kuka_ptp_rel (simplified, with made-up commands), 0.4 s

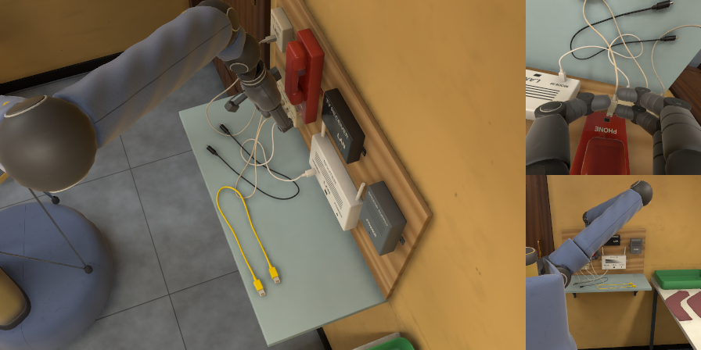R joints 10 127 -17 122 -53 13 53, 560 -665 165, 30 -11 -95, 33 94 0, 6, tips 0 -16 159, 15 13 160, -15 13 161. Torso joints 567. Base. Camera -102 -1177 1238, 41 34 -85, 64 -77 0

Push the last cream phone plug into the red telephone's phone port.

PTP_REL {A1 -0.81, A2 -0.19, A3 0.49, A4 -1.00, A5 0.12, A6 0.38, A7 -0.91}
GRIP(0.0)
